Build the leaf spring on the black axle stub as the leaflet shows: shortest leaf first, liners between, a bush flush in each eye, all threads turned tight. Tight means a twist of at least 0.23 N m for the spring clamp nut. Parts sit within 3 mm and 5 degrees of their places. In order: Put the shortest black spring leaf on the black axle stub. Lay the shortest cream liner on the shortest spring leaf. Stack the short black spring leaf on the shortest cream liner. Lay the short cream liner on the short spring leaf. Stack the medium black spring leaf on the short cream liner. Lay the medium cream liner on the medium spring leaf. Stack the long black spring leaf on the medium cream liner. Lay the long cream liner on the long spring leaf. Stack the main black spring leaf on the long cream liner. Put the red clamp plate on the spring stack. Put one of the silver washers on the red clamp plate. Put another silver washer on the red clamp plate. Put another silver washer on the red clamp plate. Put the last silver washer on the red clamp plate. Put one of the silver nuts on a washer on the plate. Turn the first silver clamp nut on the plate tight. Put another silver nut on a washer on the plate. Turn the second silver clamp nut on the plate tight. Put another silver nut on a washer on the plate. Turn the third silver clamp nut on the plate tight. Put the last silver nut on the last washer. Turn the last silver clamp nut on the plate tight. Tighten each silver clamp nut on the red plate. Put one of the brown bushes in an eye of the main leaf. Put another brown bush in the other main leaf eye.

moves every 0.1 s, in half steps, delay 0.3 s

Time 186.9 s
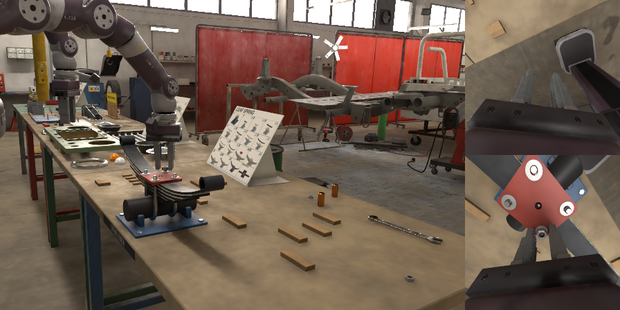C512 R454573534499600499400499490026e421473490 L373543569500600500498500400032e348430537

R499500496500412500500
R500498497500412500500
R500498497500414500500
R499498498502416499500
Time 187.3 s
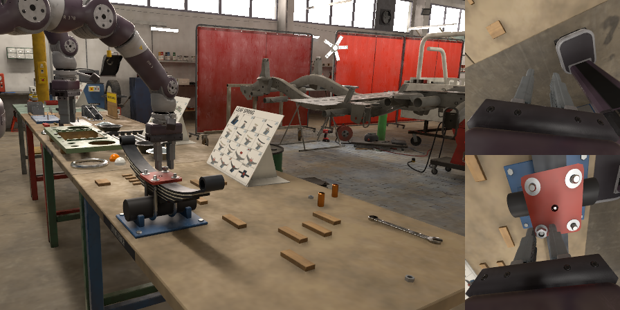C512 R454573534500600500420500440026e421473490 L373543569500600500498500400032e348430537

R499498498502428499500
R500498497502444499474
R499498496500468500500
R499498496500488500500
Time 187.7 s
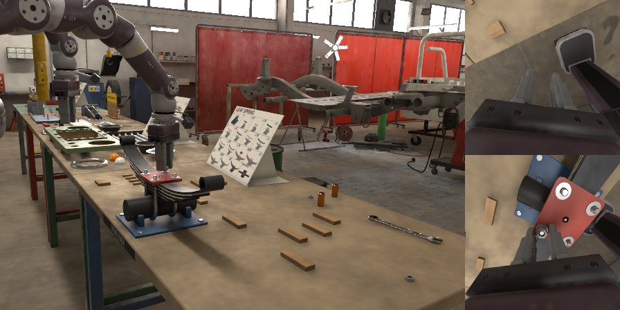C512 R454573535500600500475499403026e421473490 L373543569500600500498500400032e348430537

hold
hold
hold
R499498496500544500500
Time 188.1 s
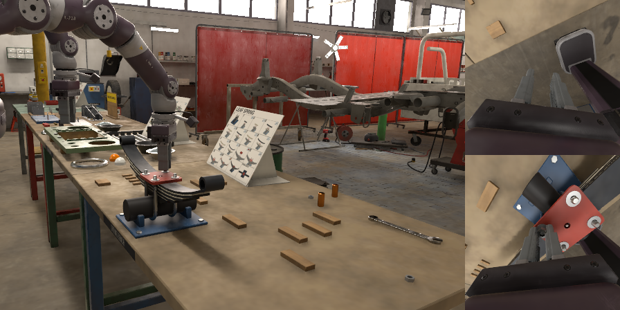C512 R454573535500600500489500401016e421473490 L373543569500600500498500400032e348430537

R499500496500588500500
R499500496500608500500
R499500496498610501500
R499500496498608501500
R498500494500608500500
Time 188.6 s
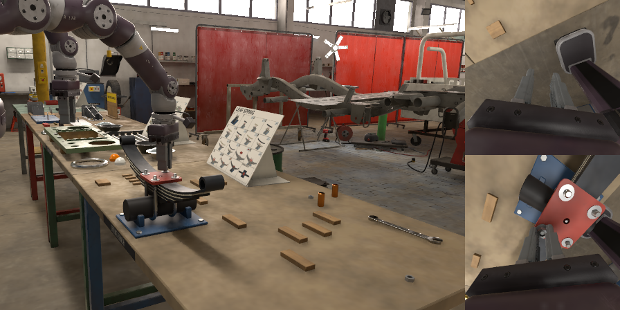C512 R454573535500600500451500413016e421473490 L373543569500600500498500400032e348429537

R498500494500610500500
R498500494500608503500
R496500495500610503500
R496500495498610501500
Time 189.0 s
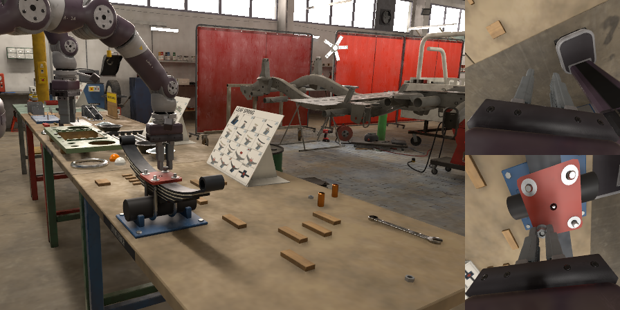C512 R454573535500600500404500472016e421473490 L373543569500600500498500400032e348430537

R496500495498608501500
R495500494500608503500
R495500494500610503500
R495500494500610503500
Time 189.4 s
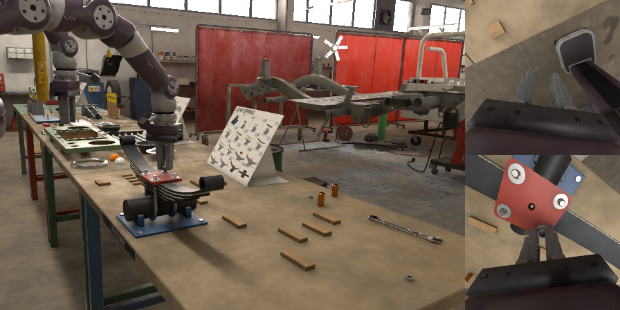C512 R455573535500600500413501549016e421473490 L373543569500600500498500400032e348429537

R493500495500610503500
R495500497500610503500
R495500497500608503500
R495500497500610503500
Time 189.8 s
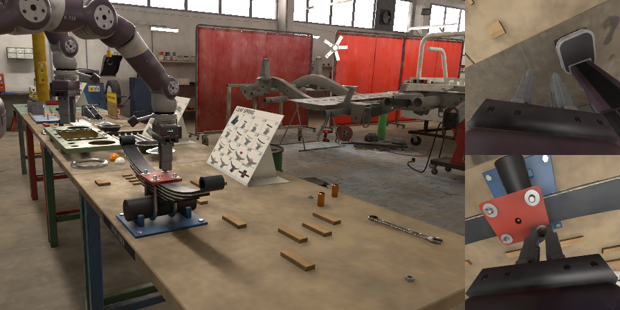C512 R455573535500600500473500596016e421473490 L373543569500600500498500400032e348429537

R495500497501610502500
R495500497500610500500
R495500497498610501500
R496500498500608503500
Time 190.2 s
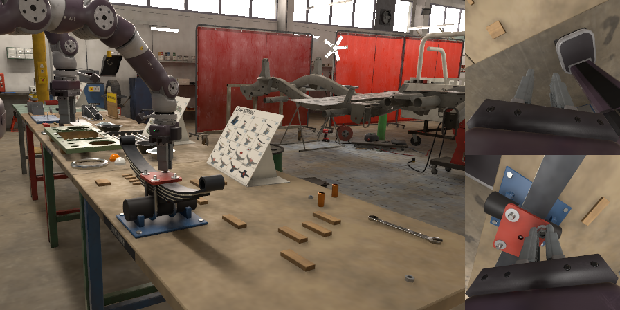C512 R455573534500600500549500587016e421473490 L373543569500600500498500400032e348429537

R496500498501610502500
R496500498501602502500
R496500498500566500500
R496500498500526500500
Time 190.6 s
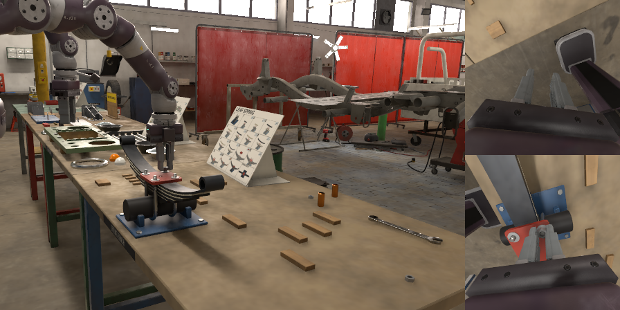C512 R455573534500600499593500537016e421473490 L373543569500600500498500400032e348429537

hold
hold
R496500498501500502510
R496500498501500502508
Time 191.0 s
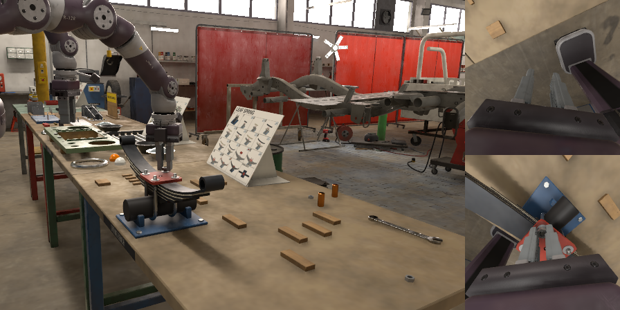C512 R455573534500600500599500488016e421473490 L373543569500600500498500400032e348430537

hold
R499498498500498500500
R500496497500492500500
R500496497500454500500
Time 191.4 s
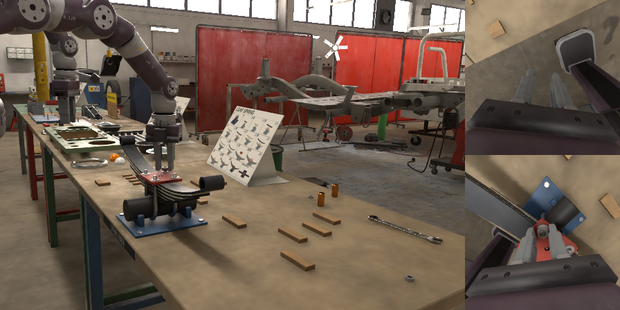C512 R454574534500600500599500487024e421473490 L373543569500600500498500400032e348430537

R500498497500414500500
R499498498500392500500
R499498498502388499500
R499498498502388499500
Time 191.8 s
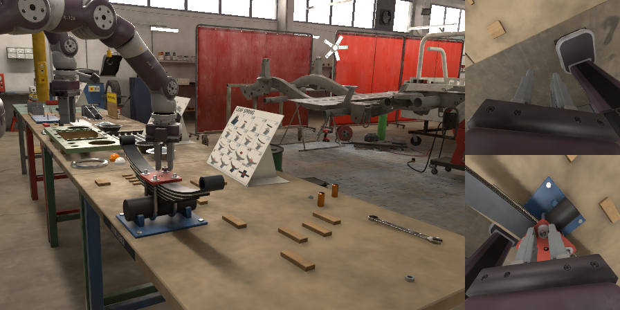C512 R454573534500600499600500509024e421473490 L373543569500600500498500400032e348430537

R500498497500388500500
R500498497500388500500
R500498497501388502500
R499498498500390500500
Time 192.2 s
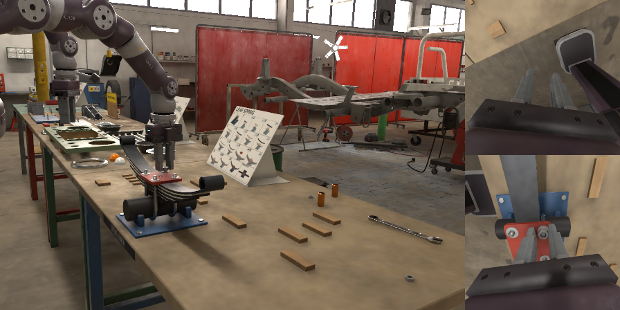C512 R454573534500600500570500571024e421473490 L373543569500600500498500400032e348430537

R499496498500388500500
R497496497502386499500
R499498496502388499500
R499498496500388500500
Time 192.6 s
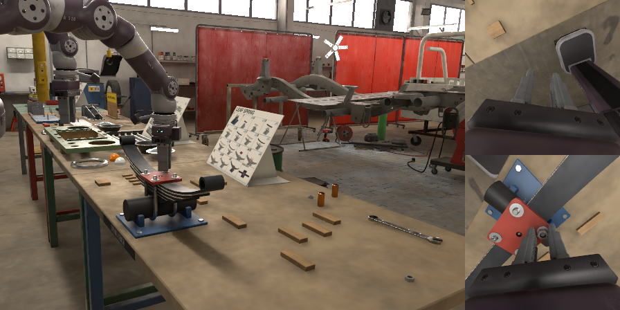C512 R454573534500600499498501600024e421473490 L373543569500600500498500400032e348430537

R500498497500390500500
R500498497500388500500
R500498497500388500500
R499498498500388500500
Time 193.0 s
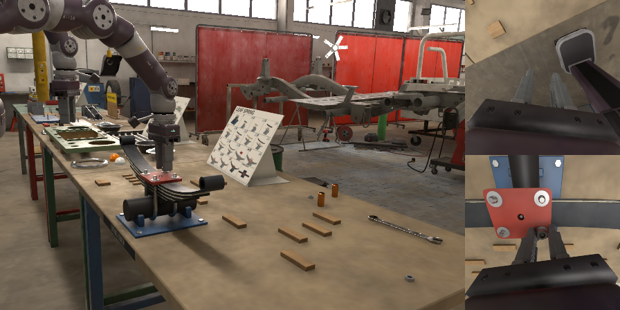C512 R454573534500600500426500568024e421473490 L373543569500600500498500400032e348430537

R499498498502388499500
R497498497502386499500
R499496496502388499500
R500498497500390500500
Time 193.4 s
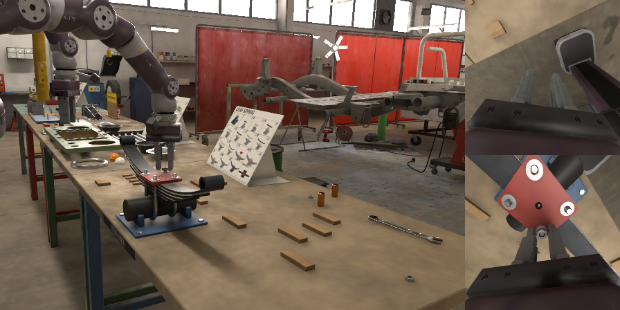C512 R454573534499600499400499494024e421473490 L373543569500600500498500400032e348430537

R500498497500390500500
R499498498502388499500
R499498498502388499500
R499498498502388499500
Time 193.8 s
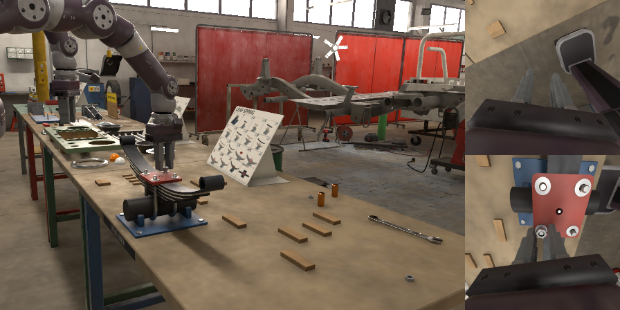C512 R454573534499600499443499418024e421474490 L373543569500600500498500400032e348430537

R500498497500394500500
R499498496500432500500
R499498496500474500500
hold
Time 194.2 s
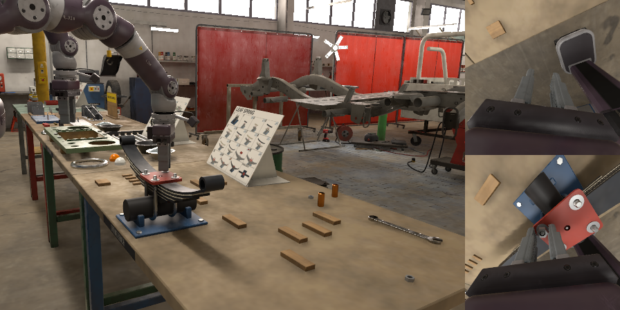C512 R454573535500600500510500401024e421473490 L373543569500600500498500400032e348430537

R499498498500500500476
Re504494502
hold
hold
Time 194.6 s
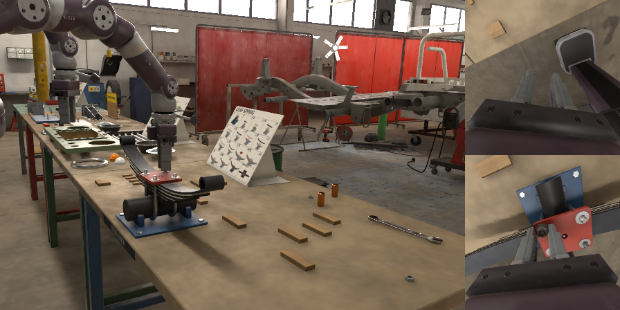C512 R454573534500600499540499408024e421473490 L373543569500600500498500400032e348430537

R499498498500508500500
R499498498500546500500
R499498498500586500500
R500498497500606500500
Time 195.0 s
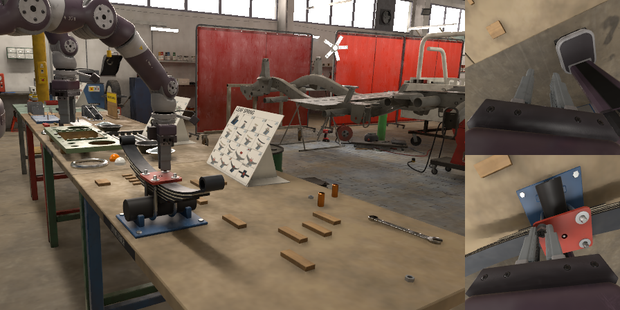C512 R454573534500600499539499408016e421473490 L373543569500600500498500400032e348430537

R500498497500612500500
R499498496500612500500
R499498496500612500500
R499498496500612500500
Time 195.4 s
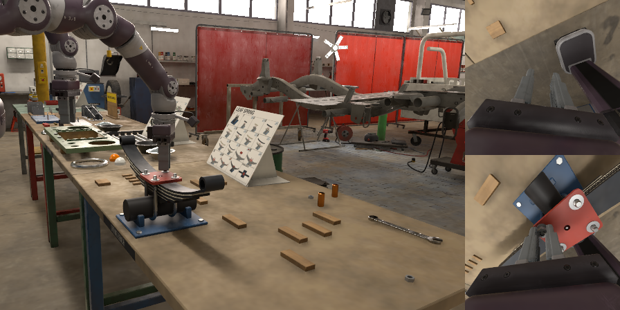C512 R454573535500600499480499402016e421473490 L373543569500600500498500400032e348430537

R499498496500610500500
R498498494498610501500
R498498494498612501500
R498498494498612501500
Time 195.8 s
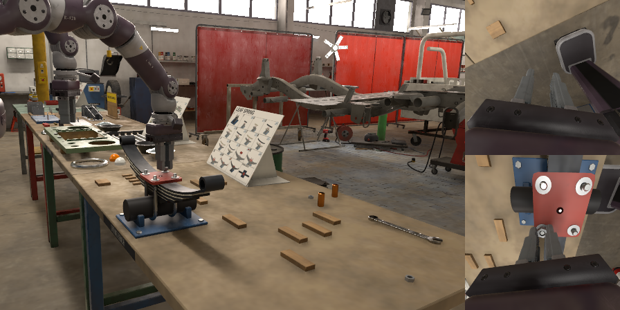C512 R454573535500600500415500447016e421473490 L373543569500600500498500400032e348429537

R496498493498612501500
R496498493498612501500
R495498494500612503500
R495498494500612503500
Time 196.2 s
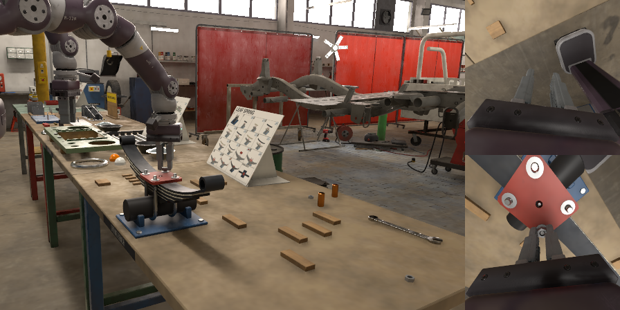C512 R455573535500600500403500524016e421473490 L373543569500600500498500400032e348429537

R495498494500612503500
R493498495500612503500
R493498495500610503500
R493498495500612503500
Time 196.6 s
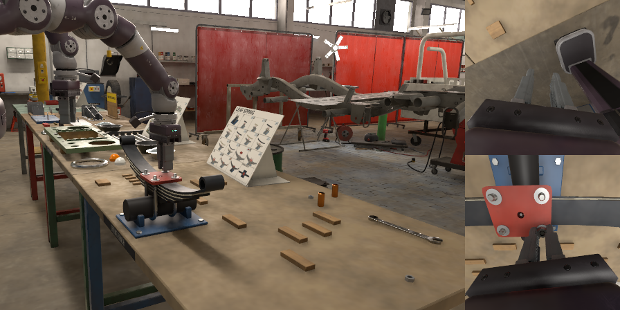C512 R455573535500600500442500581016e421473490 L373543569500600500498500400032e348429537

R493498495500612503500
R493498498500612503500
R493498498500612503500
R493498498501610502500
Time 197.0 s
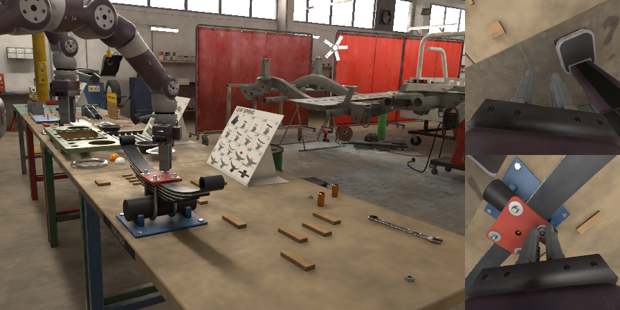C512 R455573534500600500528500596016e421473490 L373543569500600500498500400032e348429537

R494498500500612500500
R494498500500610503500
R494498500501604502500
R494498500501568502500
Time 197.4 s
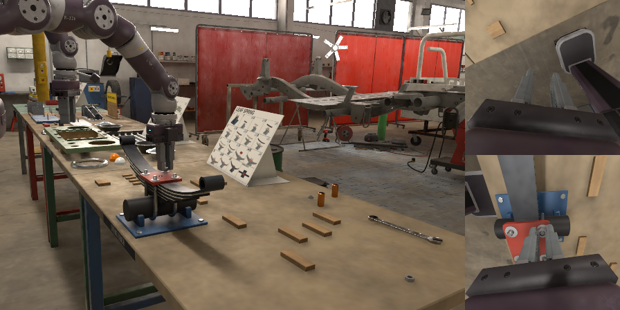C512 R455573534500600500589500546016e421473490 L373543569500600500498500400032e348429537

hold
R497498500500504500500
hold
hold
